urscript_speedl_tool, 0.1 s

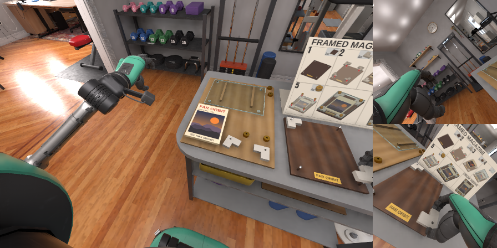R 503 433 175, 0 100 0, 30 0 95, 46, tips 15 16 124, 23 77 125, 7 77 125, -10 43 56, -22 42 51. L -144 283 467, 10 74 66, -22 67 -71, 57, tips 15 -11 124, 24 -83 125, 6 -83 126, -10 -40 66, -22 -39 60. Base. Head 19 42. Camera 1296, -3 75 66, 100 4 0

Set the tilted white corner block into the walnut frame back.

speedl(in_tool([0.009, -0.011, 0.043, -0.03, 0.19, 0.08]), a=5) # right
rq_move(172) # right
set_thumb([0.000, 0.000, 0.000]) # right
set_index([0.000, 0.000, 0.000]) # right
set_middle([0.000, 0.000, 0.000]) # right
set_ring([0.000, 0.000, 0.000]) # right
set_little([0.000, 0.000, 0.000]) # right
speedl(in_tool([0.000, 0.000, 0.000, 0.00, 0.00, 0.00]), a=5) # left
rq_move(104) # left
set_thumb([0.000, 0.000, 0.000]) # left
set_index([0.000, 0.000, 0.000]) # left
set_middle([0.000, 0.000, 0.000]) # left
set_ring([0.000, 0.000, 0.000]) # left
set_little([0.000, 0.000, 0.000]) # left
set_base([0.000, 0.000, 0.00])
set_head([0.00, 0.00])
